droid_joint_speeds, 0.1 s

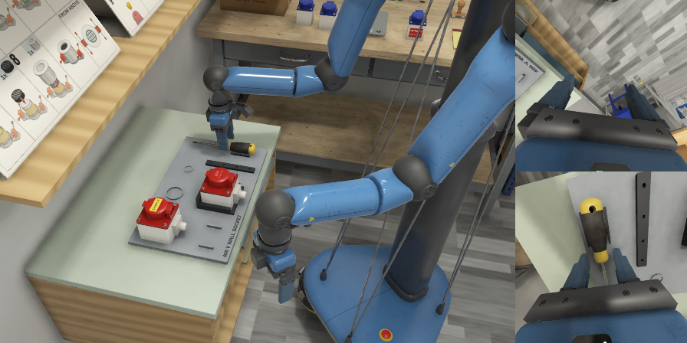R joints 25 7 89 1 -100 17, 432 -373 48, -6 5 -100, 67 75 0, 45. L joints -5 22 81 0 -104 5, 568 172 123, 0 0 -100, 0 100 0, 94. Torso joints 845. Base. Camera 868 694 1025, -33 -64 -69, -89 46 -1

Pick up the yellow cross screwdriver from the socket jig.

[0.00, -0.01, -0.16, 0.00, 0.17, 0.00, 0.52, 0.00, 0.00, 0.00, 0.00, 0.00, 0.00, 0.00, 0.000, 0.000, 0.000, 0.00]
